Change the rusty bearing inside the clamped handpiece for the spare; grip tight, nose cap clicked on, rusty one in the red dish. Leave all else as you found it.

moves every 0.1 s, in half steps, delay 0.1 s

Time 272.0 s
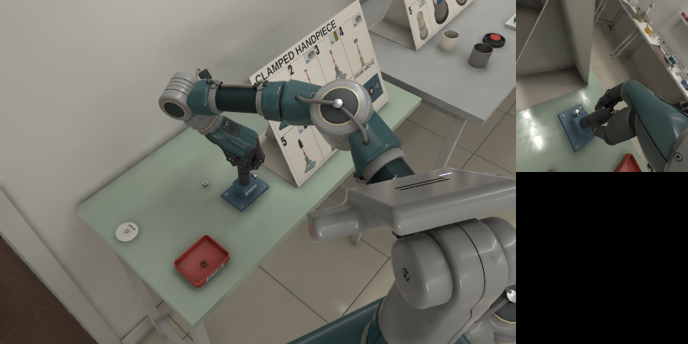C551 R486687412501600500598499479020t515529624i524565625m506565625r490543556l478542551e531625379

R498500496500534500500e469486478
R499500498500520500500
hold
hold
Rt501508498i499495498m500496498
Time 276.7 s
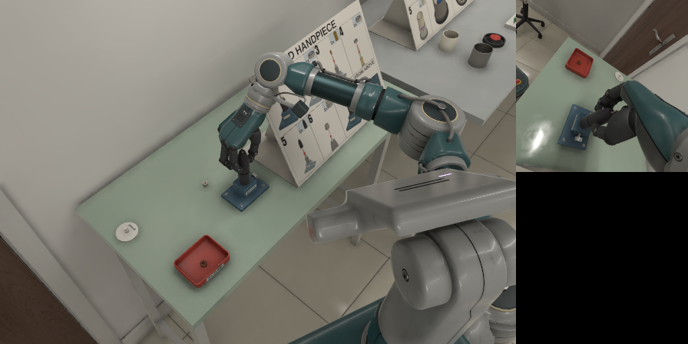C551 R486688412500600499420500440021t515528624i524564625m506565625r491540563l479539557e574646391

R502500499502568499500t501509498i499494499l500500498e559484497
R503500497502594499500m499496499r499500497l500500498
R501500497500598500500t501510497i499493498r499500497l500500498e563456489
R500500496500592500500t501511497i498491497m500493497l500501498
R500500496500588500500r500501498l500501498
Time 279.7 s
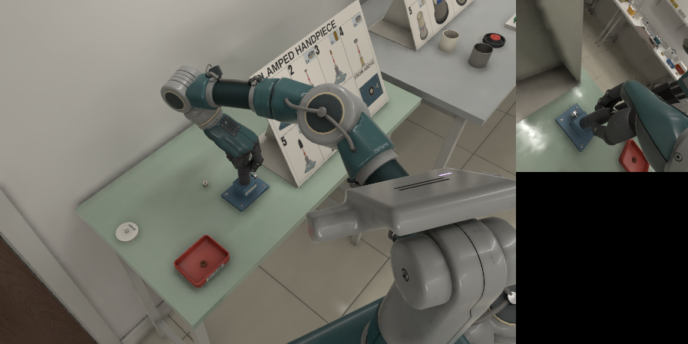C551 R485688412500600500592500461020t516530624i524565626m506565625r490543556l478542551e526623376

Rt500508498i499493498m500495499
R498500496500498500500t500502500i500498500m500499500
R498500496500496500500t500499500i500501500m500501500
R498500496500486500500t500499500i500501500e506506504
R501502497501448502500t500498500i500502500m500502500e524498516
R501500497501410502500t500497500i499502500m500502500
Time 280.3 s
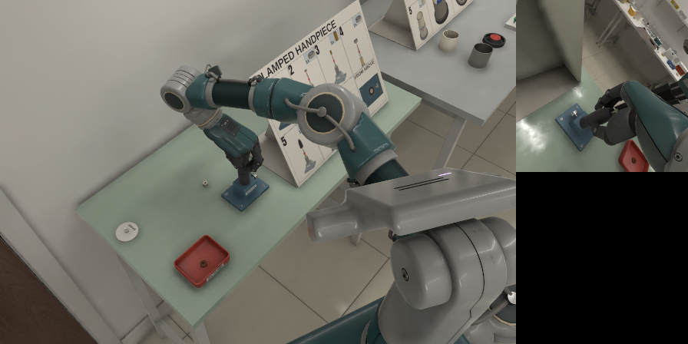C551 R485688412500600500593500465024t516528624i524567626m506567626r490543556l478542551e526623376

R501498497501386502500t500495500i499506499m500504499r500499502l500499501
R502496495500380500500i500504499m500504499r500498504l501498503
R502498495500380500500i500502499m500502500r500497505l501497504
R502498495500380500500r500499506l501499505e580474520
R502500495500382500500i500499500
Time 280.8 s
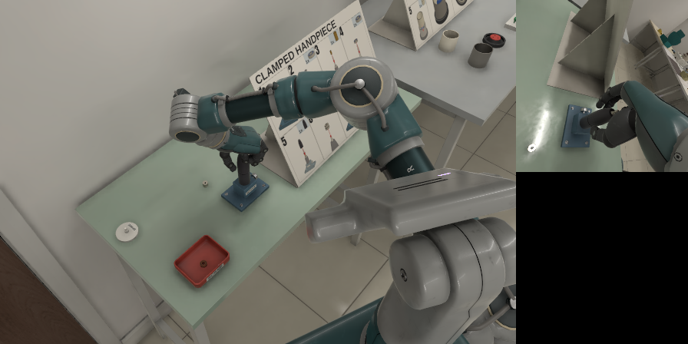C551 R486688412500600500585500553033t516523624i524572625m506571625r490541560l479540554e540613379

R503500497498382501500t499500500r500501503l500500502
R501498497498382501500r500500502l500500502
R500498496499380503500
R500500496501380502500r500499501l500500502e613514511
R503502497501384502500r500499501
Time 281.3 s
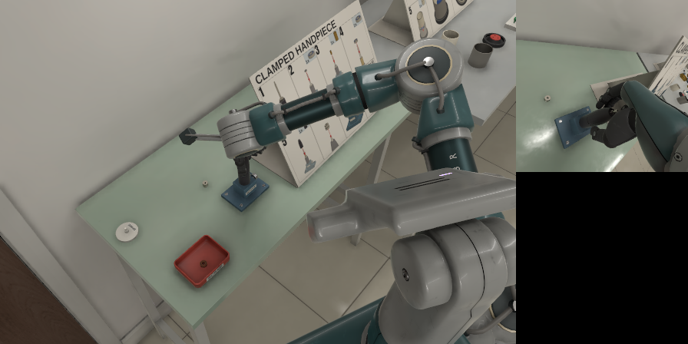C551 R486688411500600499498501600033t515523624i524571625m506571625r490541565l479539558e565611384

R502500499500396500500
R500500500498410501500e565526501
R498500501498418501500
R499500503499422503500
R499500503499424503500
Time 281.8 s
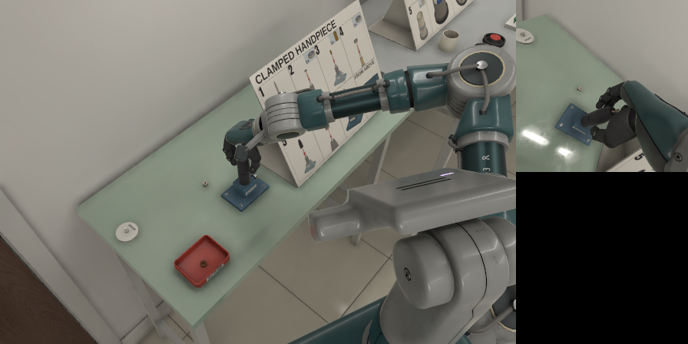C551 R486688411501600500421501562033t515523624i524571625m506571625r490540566l478539560e584616385

R499500503499426503500e520576516
R498498501498422501500e506600519
R500500500500416500500e486612519
R499500498500408500500e462604518
R499500498500398500500
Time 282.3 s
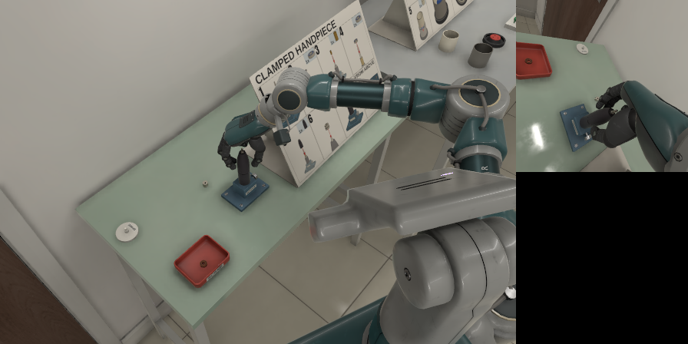C551 R487688412500600500400500499033t515523624i524571625m506571625r490540566l478539560e587635388

R497498499500400500500
R497502497501434502500
R498500496500472500500
hold
hold
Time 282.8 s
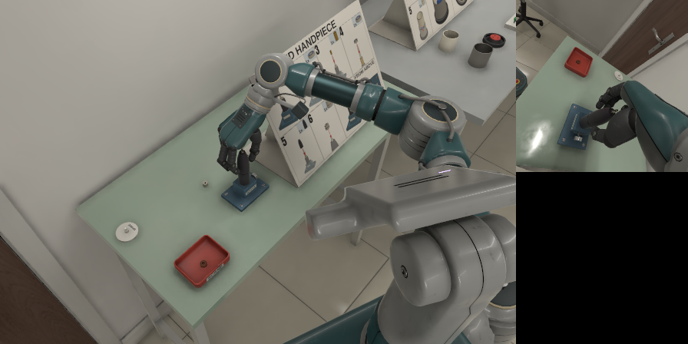C551 R486688412500600500420499440033t515523624i524571625m506571625r490540566l478539560e574646391

hold
Rt500504500i500495500m500495500
hold
R498498496t500504500i500495500m500495500
Rt500503500i500499500m500495500
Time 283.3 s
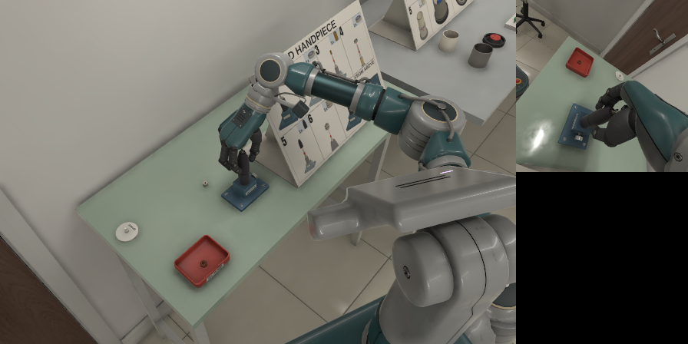C551 R487688412500600500420500440027t515526624i524567625m506567625r490540566l478539560e574646391

Rt500503500i500501500m500501500
Rt500499500i500499500m500499500
Rt500504499i500496499m500496498l500500499
Rt501510498i499493499m500493498r500500497l501500497
Rt501513496i499492498m500492497
Rt501510497i499494498m500494498r500500497l501501497
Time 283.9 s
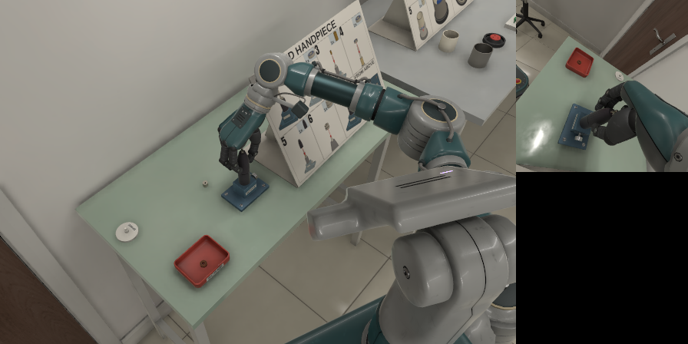C551 R486688412500600500420500440021t515529624i524565625m506565625r490540564l479539558e574646391

R499500498500528500500t501507498i499496498m500495498r500500497l501500498
R501500497500568500500i499496499l500500498e561484496
R503498497502594499500r500500497l500500498
R500498496502596499500t500509498l500500498e563454489
R500498496500592500500t501510498i499493499m499493498r500501497l500501498
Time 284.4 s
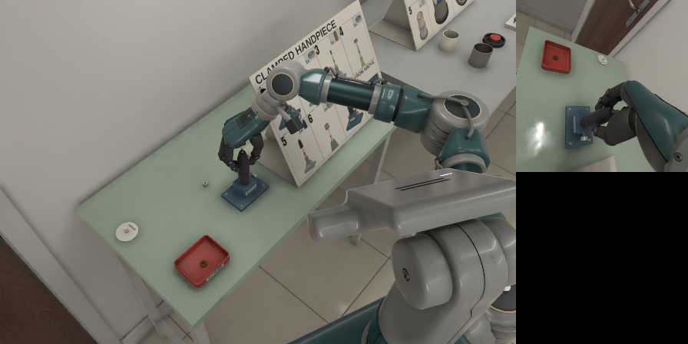C551 R487688412501600500402501481021t515529624i524566625m506565625r491540560l479540554e583643390

R500498496501588502500t501511497i499493498l500501498
R500500496501584502500r499501498e514454492
R500500496502584499500r499501499l500501499e493446494
R500500494501586497500m500493497l500501499
R500500494501588497500r500502499
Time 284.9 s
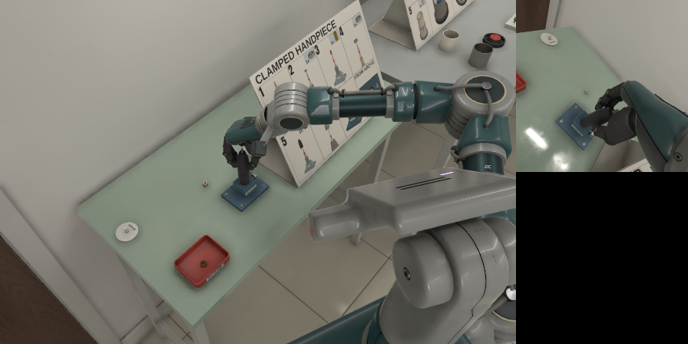C551 R486688412500600500415500553020t515530624i524565625m506565625r490541557l478541552e589630387

R500500496500596500500e448476505
R498500496502604499500
R498498496501610497500
R498498496501612497500e394488501
R498498496501612497500
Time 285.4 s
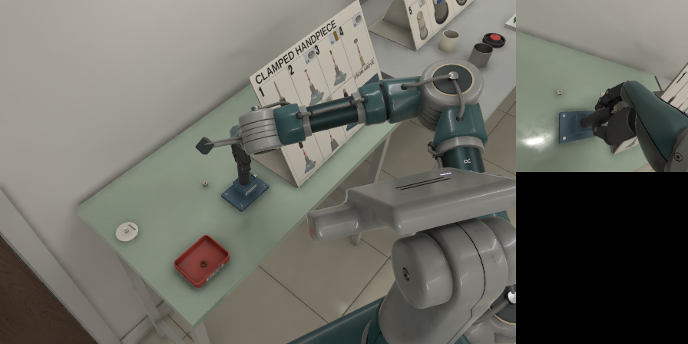C551 R486688411499600499486500599020t515530624i524565625m506565625r490543556l478542551e575624388

R499498498501610497500e395502492
R497500499499610498500t500507499i499495499m500495499e399508488
R497500499499610498500e403498480
R497500497501610497500t501509498e406502477
R498500496501608497500t502511497m500495498e410498473
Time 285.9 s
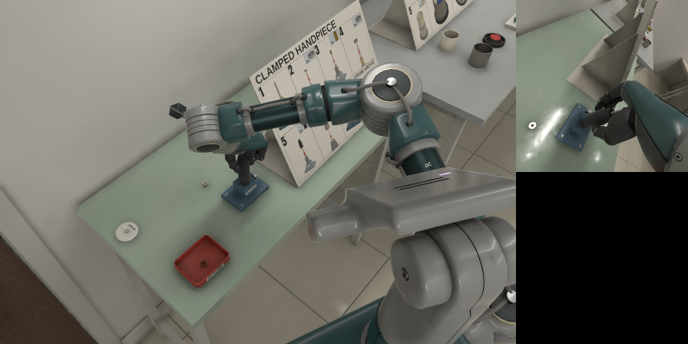C551 R486688412499600500573501568021t514528624i524564625m506564625r490543556l478542551e550624386

R499500498501608497500t502512496i499494498e420502471
R497500499499604498500m500494497e431508470
R497500499500582500500m500494498
R499498498500556500500e469516489
R499498498500540500500
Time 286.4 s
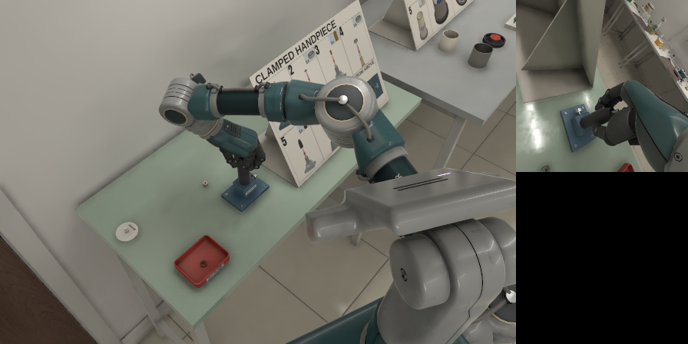C551 R486688412500600500600500492020t514530623i524565625m506565625r490543556l478542551e533625380

R499498498502536499500t502509498i499495499m500494498e476508490
R498500496500536500500t502507499i499496499m500495498e475502487
R498500496500532500500e470482476
R499500498500520500500
hold
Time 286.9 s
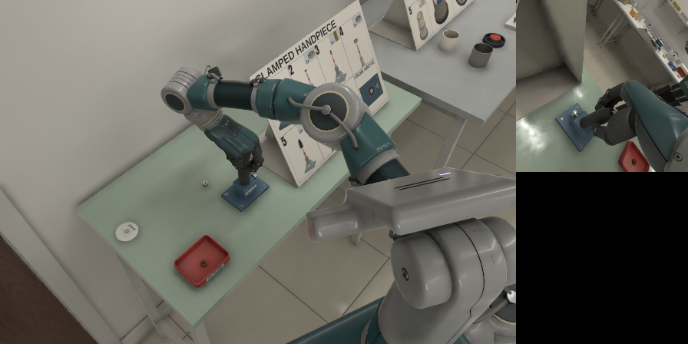C551 R486688412500600500593500462021t515529624i524565625m506565625r490543556l478542551e527624377

hold
Rt501509498i499494499m500494498
Rt500504499i500497499m500497499
R499500498500498500500t500499500i500501500m500501500
R499500498500496500500
R500500496500488500500t500498500i500502500m500501500e506504504
